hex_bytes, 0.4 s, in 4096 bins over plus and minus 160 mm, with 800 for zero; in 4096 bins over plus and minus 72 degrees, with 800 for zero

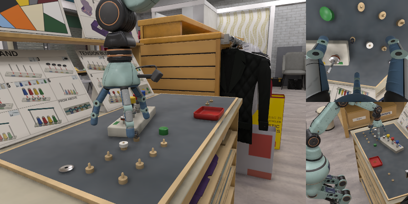R -80 156 500, -1 100 -1, -67 -1 -74, 142, tips 0 -82 147, 71 41 147, -71 41 146. Base. Camera 221, -1 21 98, 100 4 0

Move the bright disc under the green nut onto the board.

7CF7D67CC80E80080E22380089E7FB76E7B08038927AF803800800800
